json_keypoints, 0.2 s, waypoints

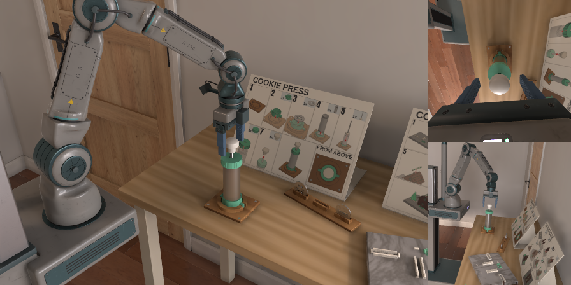R 433 -236 216, -1 0 -100, 99 15 -1, 83. Base. Camera -410 -952 887, 63 58 -52, 67 -74 -3
{"arm": {"points": [434.8, -235.7, 336.4, 382.3, -243.4, 216.9, 484.6, -227.8, 215.8]}, "base": [0.0, 0.0, 0.000]}

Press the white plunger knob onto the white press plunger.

{"arm": {"points": [434.2, -236.2, 368.9, 382.1, -243.5, 249.3, 484.5, -228.8, 248.5]}}
